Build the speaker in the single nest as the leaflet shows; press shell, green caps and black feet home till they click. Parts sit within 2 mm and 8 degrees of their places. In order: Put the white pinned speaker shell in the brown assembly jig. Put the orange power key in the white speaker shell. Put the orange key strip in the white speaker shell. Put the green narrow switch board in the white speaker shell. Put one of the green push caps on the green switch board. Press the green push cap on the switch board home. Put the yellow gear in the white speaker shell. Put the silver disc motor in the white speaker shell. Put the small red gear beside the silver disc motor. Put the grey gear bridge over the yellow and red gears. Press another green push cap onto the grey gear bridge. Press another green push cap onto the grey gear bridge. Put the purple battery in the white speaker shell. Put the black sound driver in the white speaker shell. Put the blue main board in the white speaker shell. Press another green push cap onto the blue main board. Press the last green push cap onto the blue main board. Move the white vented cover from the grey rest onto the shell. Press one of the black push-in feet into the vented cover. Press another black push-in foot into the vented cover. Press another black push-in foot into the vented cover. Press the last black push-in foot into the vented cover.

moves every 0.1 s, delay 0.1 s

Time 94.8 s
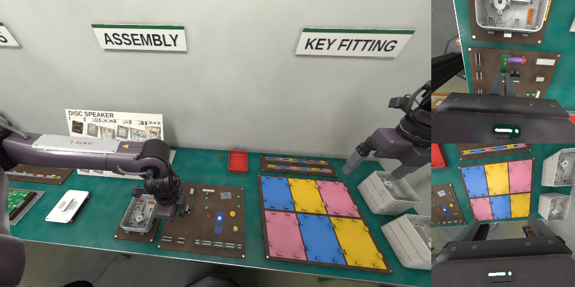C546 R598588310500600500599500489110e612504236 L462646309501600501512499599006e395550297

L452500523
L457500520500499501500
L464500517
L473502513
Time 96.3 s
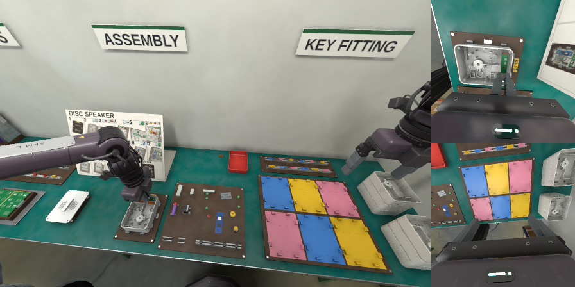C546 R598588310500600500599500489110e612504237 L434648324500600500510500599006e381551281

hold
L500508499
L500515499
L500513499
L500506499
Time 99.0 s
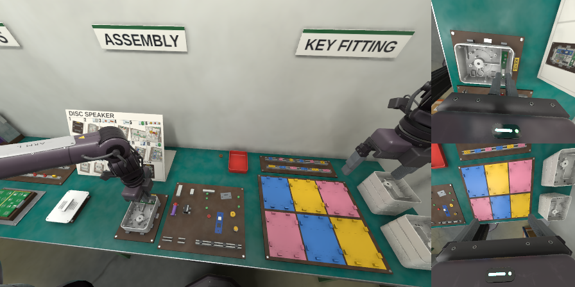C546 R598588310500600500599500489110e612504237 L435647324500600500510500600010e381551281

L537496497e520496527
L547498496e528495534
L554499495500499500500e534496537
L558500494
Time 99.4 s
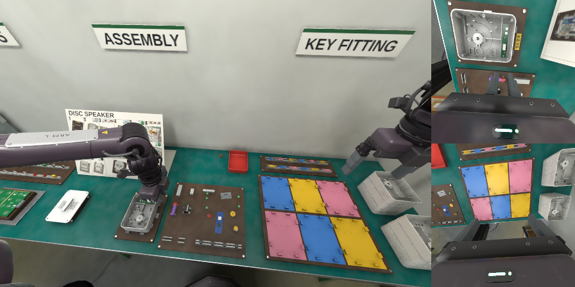C546 R598588310500600500599500489110e612504236 L452645322500600500510500600018e389549291

L559502494
L558505494
L552509495
L544512496e541509520
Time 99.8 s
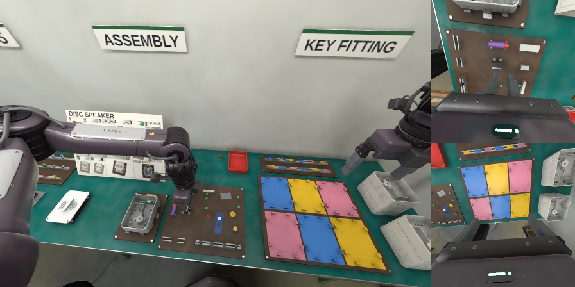C546 R598588310500600500599500489110e612504236 L478647320500600500509500600018e408551306

L532511497e532507513
L520508497e521505508
L508504498
L501501499
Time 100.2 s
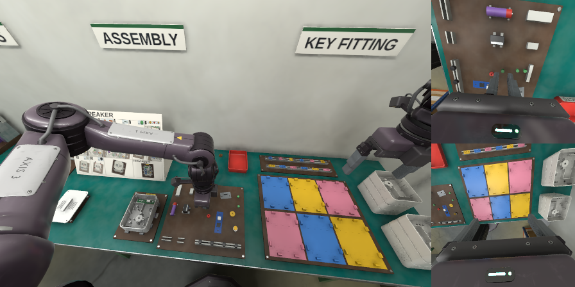C546 R598587310500600500599500489110e611503236 L491650319500600500509500600018e422553312

hold
hold
hold
hold
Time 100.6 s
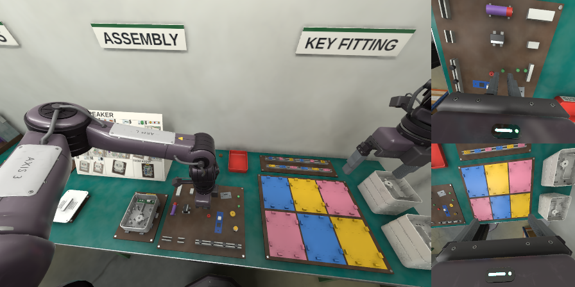C546 R598587310500600500599500489110e612503236 L491651319500600500509500600018e423553313

L498499499
hold
L498499500
hold
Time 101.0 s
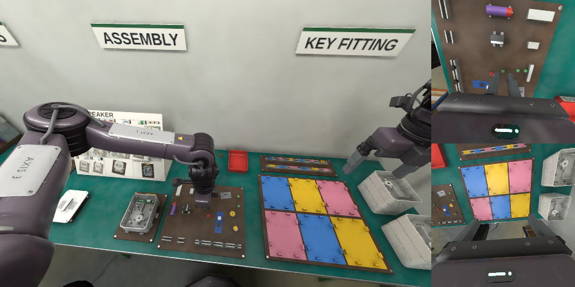C546 R598587310500600500599500489110e612503236 L490651319500600500509500600018e423553313

hold
L499500499
L499505499
L499513498
L500517498
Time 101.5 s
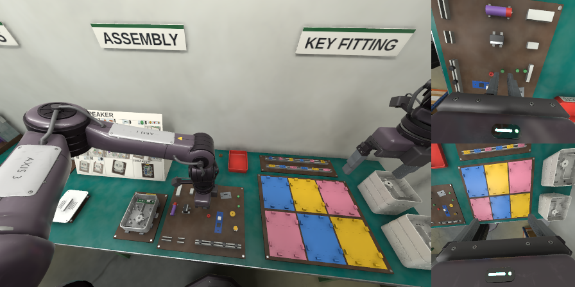C546 R598587310500600500599500489110e611503236 L490652319500600500509500600018e423554313

L500516498500500499500
L499512499
L499507499
hold
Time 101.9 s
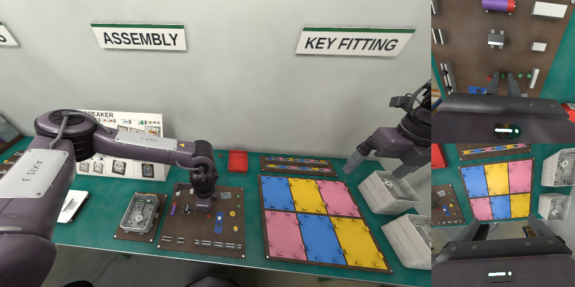C546 R598587310500600500599500489110e611503236 L490658319500600500509500600018e424558313

L499500499
L499500499500500500482
hold
hold
hold
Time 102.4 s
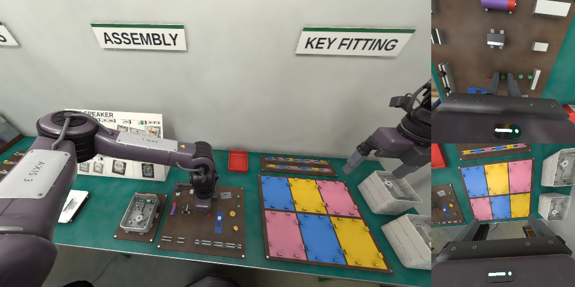C546 R598587310500600500599500489110e611503236 L490659319500600500509500600018e424558313

hold
hold
hold
hold
L499493499
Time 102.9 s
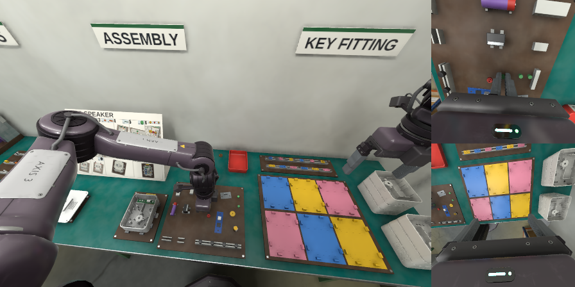C546 R598587310500600500599500489110e612503236 L490659319500600500509500600008e424558313

L497486499
L489477500
L479471501
L466475502e467484488
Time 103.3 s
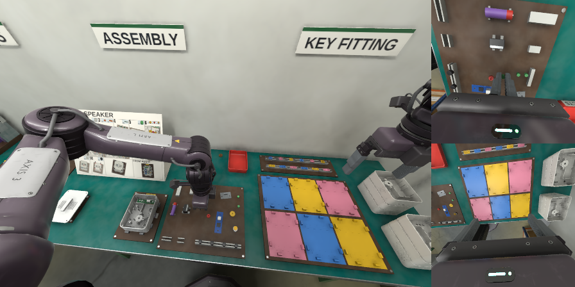C546 R598587310500600500599500489110e611503236 L486650319501600500509500600008e418553311

Re500495505 L456485502e462487483
L451494503e459493478
L448499503e459498474
L447499504e463497472
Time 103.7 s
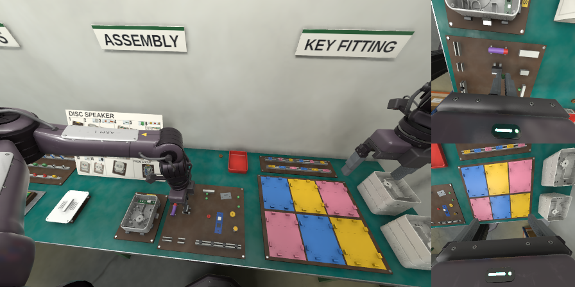C546 R598588310500600500599500489110e612503236 L469647321501600500509500600008e405550304

L447499503e464498469
L447500503e468500468
L448500503e472500468
L453500503
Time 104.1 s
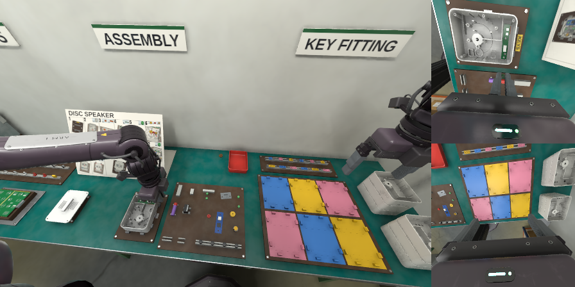C546 R598588310500600500599500489110e612503236 L443647323501600500509500600008e385550286

L460500503
L470502502
L481504501
L491504500
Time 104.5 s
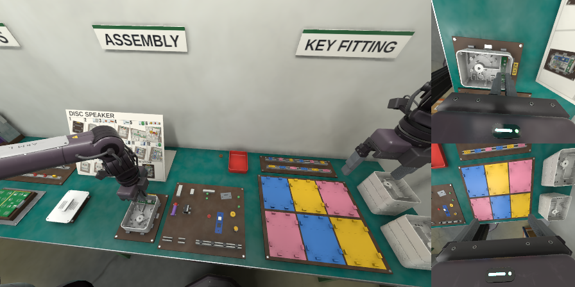C546 R598588310500600500599500489110e612504237 L430648324501600500509500600008e380551279

hold
hold
hold
hold
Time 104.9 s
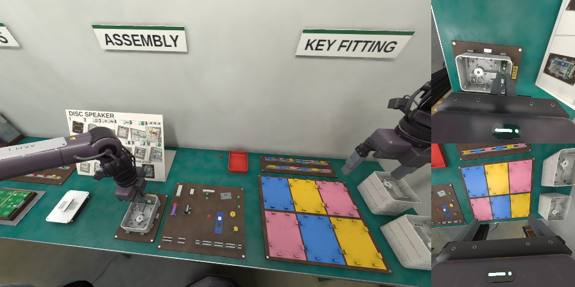C546 R598588310500600500599500489110e612504237 L429649324500600500509500600008e379551277

hold
L501499499
L502499499
hold
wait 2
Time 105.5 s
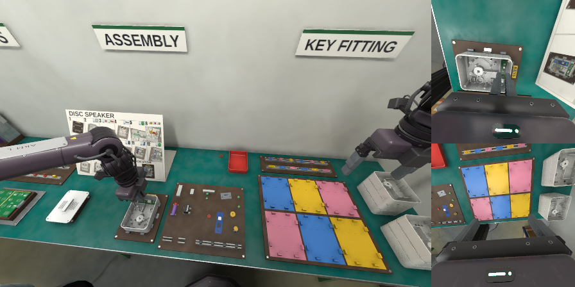C546 R598588310500600500599500489110e612504237 L429649324501600500509500600008e379551278

L499508498
L499515499
L500513499
L500506500
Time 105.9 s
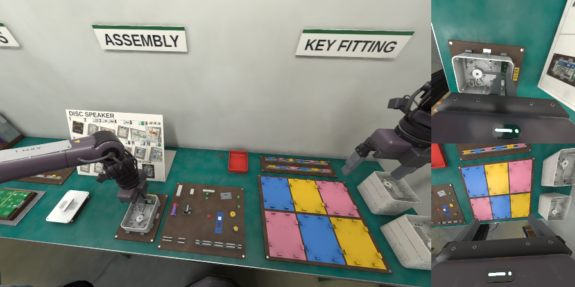C546 R598588310500600500599500489110e612504237 L429654324500600500509500600008e380553279

L500504499
L500504499
L500503499
hold
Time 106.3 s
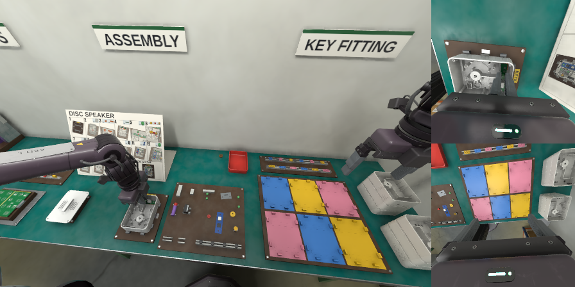C546 R598588310500600500599500489110e612504237 L429655324500600500509500600008e380553279

hold
L500500499500500500510
L500499499500500500503
hold
L501496500501500500500
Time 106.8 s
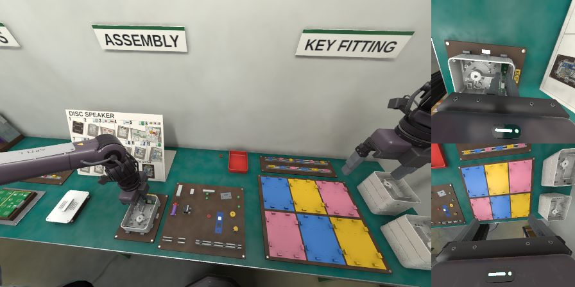C546 R598588310500600500599500489110e612504237 L429655323500600499509501600017e380553279

L501493502
L501493502
hold
hold
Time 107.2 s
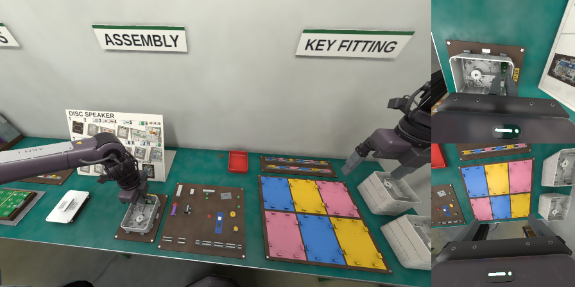C546 R598588310500600500599500489110e612503237 L429654324500600500509500600011e380553279

hold
hold
hold
L500499499500500500489
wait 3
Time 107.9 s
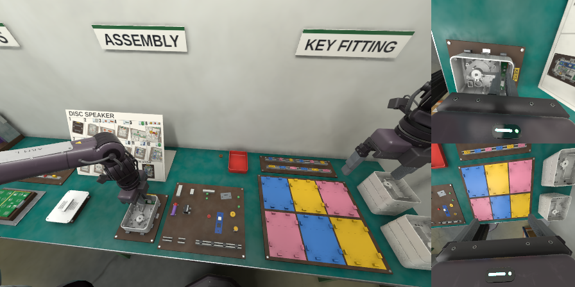C546 R598588310500600500599500489110e612504237 L429653324500600500509500600011e380553279

hold
hold
L500500499
L500502499
L500504499
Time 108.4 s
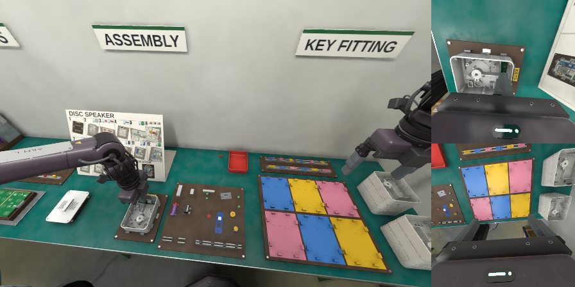C546 R598588310500600500599500489110e612504237 L429653324500600500509500600000e380553279

L500505499
L500505499
L500506499
L500508499
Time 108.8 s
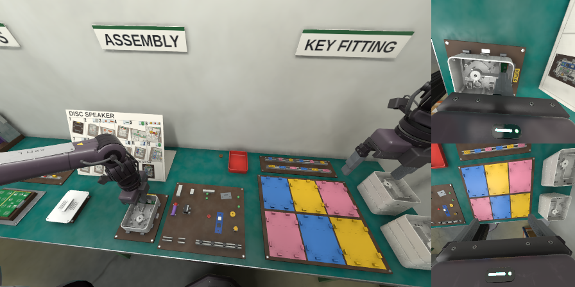C546 R598588310500600500599500489110e612504237 L429655324500600500509500600000e380553279

hold
hold
hold
hold
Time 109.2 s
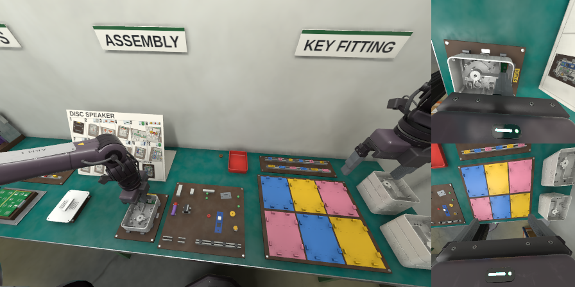C546 R598588310500600500599500489110e612504238 L429655325500600501509499600000e380553280

hold
L500503499
L500497499
Re499499501 L500486499e499493498
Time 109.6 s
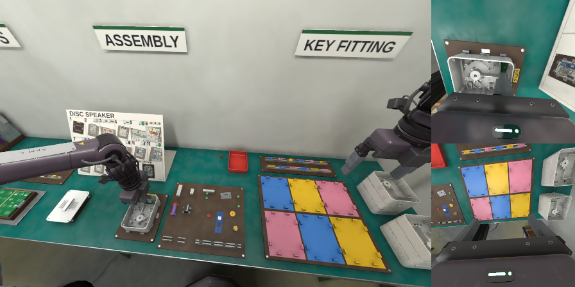C546 R598588310500600500599500489110e612504238 L429655325500600500509500600000e380553280

L502474498500501500516
L512469496501505500500
L524471495500510500500
L539482495500517500500
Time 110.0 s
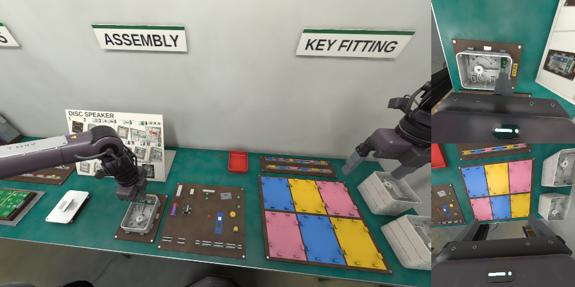C546 R598588310500600500599500489110e612503237 L433644323500600501515499599000e380549280

L551494494500522500500
L558500492500525500500e536493542
L561500492500526500500e542492543
L562499491500526500500e548495541
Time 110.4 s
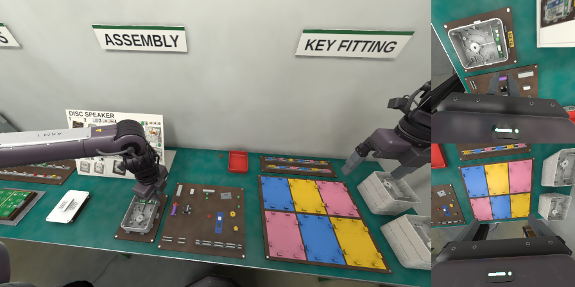C546 R598588310500600500599500489110e612503237 L452642321500600500542500591016e390547292

L562499491500527500500e551498537
L562499491500527499500e555499532
L561501491500526499500e557499526
L561510492500526499500
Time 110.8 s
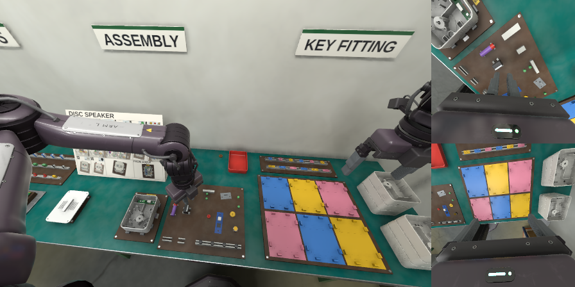C546 R598588310500600500599500489110e612503236 L479642318500600500575500566016e412546308

L560518492500526499500
L555518492501524499500
L546516493501521499500
L533512495500515500500
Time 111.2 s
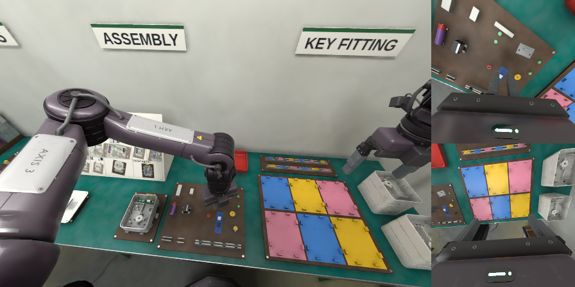C546 R598587310500600500599500489110e611503236 L505647315500600500594500533016e437548315

L521508497500509500500
L509504498501505499500
hold
L499499499
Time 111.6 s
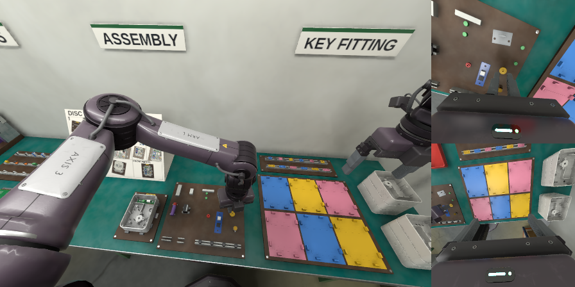C546 R598587310500600500599500489110e611503236 L516651313500600500599500517016e449551315

L499499499
hold
hold
hold
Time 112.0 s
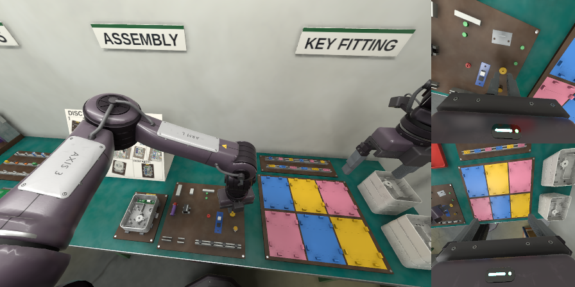C546 R598587310500600500599500489110e611503236 L516651313501600501599499517016e449550315

L497500500
hold
hold
L499499499
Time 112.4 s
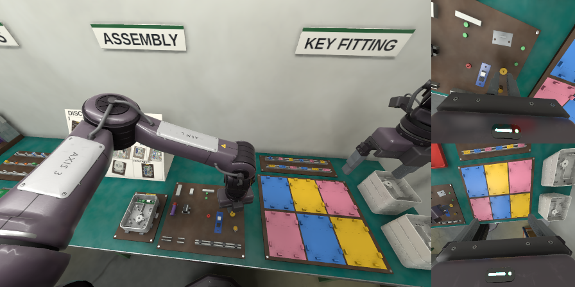C546 R598587310500600500599500489110e611503236 L515651314501600501599499517016e448551315

hold
L499504498
L500513498
L500517498
L499516499
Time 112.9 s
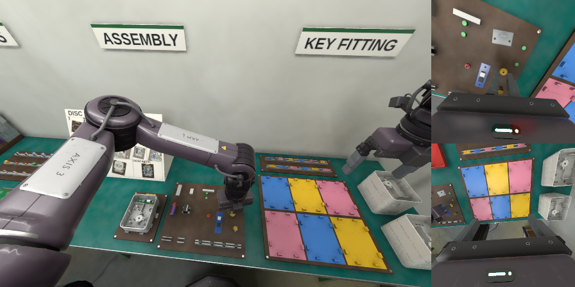C546 R598587310500600500599500489110e611503236 L516655313500600501599499517016e449553315

L499512499e506505500
L499506498
L499502499
hold
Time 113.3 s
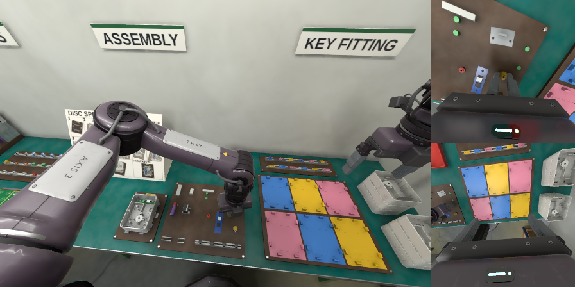C546 R598587310500600500599500489110e611503236 L516659313500600501599499517016e450555315

L499500500500499500490
hold
L499500499
hold
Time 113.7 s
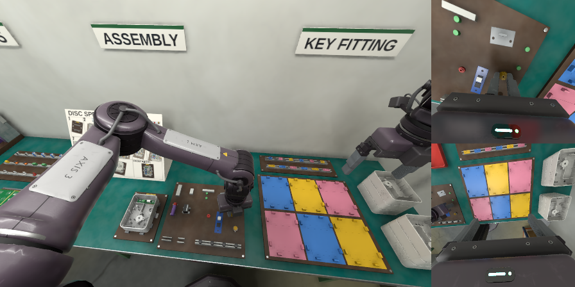C546 R598587310500600500599500489110e611503236 L516659313500600501598499518007e450555315

hold
hold
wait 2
L499494499
L497487499500501500500
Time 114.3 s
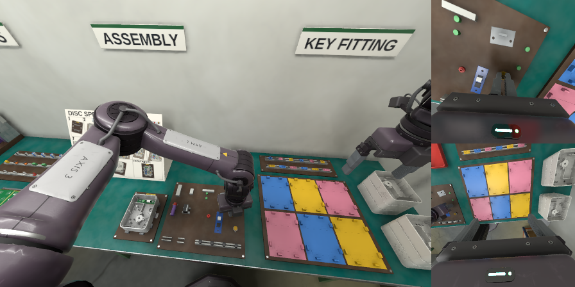C546 R598587310500600500599500489110e611503236 L516659313500600501598500518007e450555315

L487477499
L475470498500502500500
L460475497500504500500
L448484496500505500500
